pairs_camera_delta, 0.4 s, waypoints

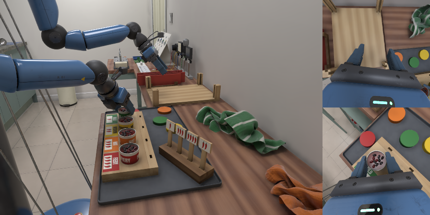R -140 7 849, 26 50 82, 92 14 -38, 52. L 12 -180 1045, 63 73 27, -5 39 -92, 67. Base. Camera 400, -1 -92 -39

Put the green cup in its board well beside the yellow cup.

R: position x=+0 y=+1 z=+0 grip=+15 | L: position x=+0 y=+0 z=+0 | base forward=+0 left=+0 turn_left=+0.0
